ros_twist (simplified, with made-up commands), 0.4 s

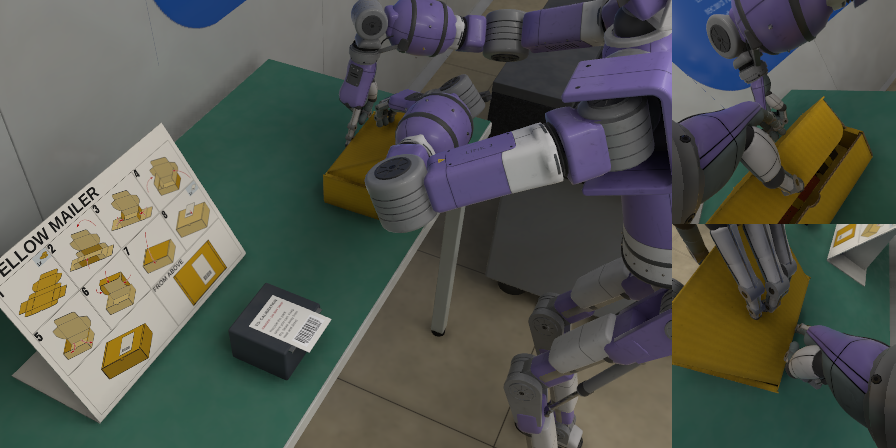R 572 -107 888, -9 -45 -89, 19 87 -46, 0, tips 26 84 87, 28 142 98, 5 40 64, -10 38 59. L 461 -26 926, 23 -10 -97, -89 39 -25, 73, tips 16 -2 124, 21 -91 125, 4 -90 125, -12 -90 121. Base. Camera 25 1116 1821, 33 -64 -69, -89 -46 -1

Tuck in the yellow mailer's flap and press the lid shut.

right_twist: {linear: {x: 0.002, y: -0.002, z: 0.000}, angular: {x: -0.02, y: 0.00, z: 0.02}}
right_gripper: {position: 0.000}
right_thumb: {thumb_x: 0.000, thumb_y: 0.000, thumb_z: 0.000}
right_index: {index_x: -0.008, index_y: 0.013, index_z: -0.017}
right_middle: {middle_x: 0.000, middle_y: 0.000, middle_z: 0.000}
right_ring: {ring_x: 0.000, ring_y: 0.000, ring_z: 0.000}
left_twist: {linear: {x: 0.010, y: -0.003, z: -0.024}, angular: {x: 0.03, y: 0.08, z: 0.00}}
left_gripper: {position: 0.058}
left_thumb: {thumb_x: -0.003, thumb_y: -0.003, thumb_z: 0.000}
left_index: {index_x: 0.000, index_y: 0.000, index_z: 0.000}
left_middle: {middle_x: 0.000, middle_y: 0.000, middle_z: 0.000}
left_ring: {ring_x: 0.000, ring_y: 0.000, ring_z: 0.000}
cmd_vel: {linear: {x: 0.000, y: 0.000}, angular: {z: 0.000}}
